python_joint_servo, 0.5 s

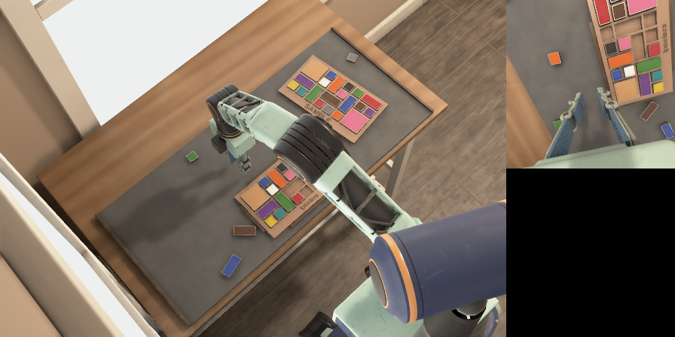R joints -22 39 -21 98 18 47 84, 539 57 63, -1 0 -100, -100 3 1, 32. Torso joints 323. Base. Camera -90 438 1547, 36 -24 -90, -66 -75 -7
arm.servo_j([-0.388, 0.677, -0.374, 1.711, 0.317, 0.826, 1.474])
arm.gripper.move(0.032)
torso.move(0.323)
base.move(0.000, 0.000, 0.000)

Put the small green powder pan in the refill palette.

arm.servo_j([-0.393, 0.922, -0.366, 1.246, 0.336, 1.034, 1.623])
